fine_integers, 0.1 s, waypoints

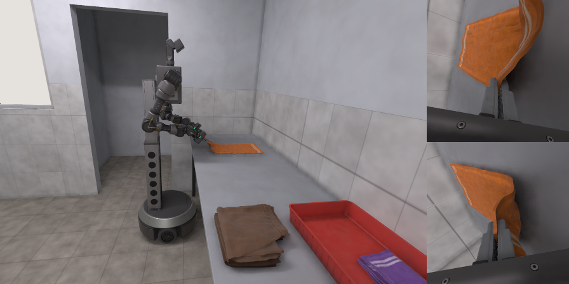R 355 -118 114, 78 29 -55, -58 1 -82, 3. L 345 56 125, 78 -28 -56, -57 2 -82, 3. Base. Camera 92 -1753 638, 18 94 -30, 98 -17 4
35529,-11800,11412,-16666,14502,-5708,307,34462,5579,12530,-15626,18453,-11182,315,0,0,0

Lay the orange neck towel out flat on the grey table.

33417,-11732,9411,-16683,14563,-5620,0,32445,5611,10532,-15794,18476,-11124,354,15,0,-14
